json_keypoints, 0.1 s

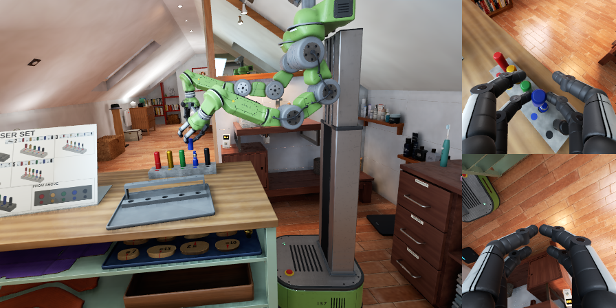R 646 -198 175, -1 -11 -99, 94 -33 3, 0, tips 18 -8 146, 18 8 147, -18 20 147, -18 -20 147. L 583 185 163, 61 -43 -67, -59 -81 -1, 37, tips 18 26 147, 18 -26 147, -18 -17 147, -18 18 148. Base. Camera 284 1288 369, 10 -96 -25, -99 -9 -7
{"right": {"points": [646.4, -185.6, 294.6, 636.1, -195.0, 175.0, 655.1, -201.7, 175.6], "thumb": [18.4, -8.0, 146.3], "index": [18.4, 8.1, 146.6], "middle": [-18.4, 19.7, 147.0], "ring": [-18.4, -19.7, 146.8]}, "left": {"points": [510.0, 236.8, 242.8, 566.2, 161.9, 162.6, 599.7, 207.7, 163.3], "thumb": [18.4, 26.3, 146.9], "index": [18.4, -26.5, 146.5], "middle": [-18.4, -17.3, 147.5], "ring": [-18.4, 18.0, 148.1]}, "base": [0.0, 0.0, 0.000]}

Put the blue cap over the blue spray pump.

{"right": {"points": [646.4, -185.6, 294.6, 636.1, -195.0, 174.9, 655.0, -201.8, 175.5], "thumb": [18.4, -7.9, 146.2], "index": [18.4, 8.0, 146.6], "middle": [-18.4, 20.2, 147.5], "ring": [-18.4, -19.9, 146.7]}, "left": {"points": [500.6, 232.7, 241.0, 556.7, 157.8, 160.8, 590.1, 203.6, 161.5], "index": [18.4, -26.4, 146.6], "middle": [-18.4, -8.7, 144.9], "ring": [-18.4, 9.1, 145.2]}, "base": [0.1, -0.2, 0.000]}
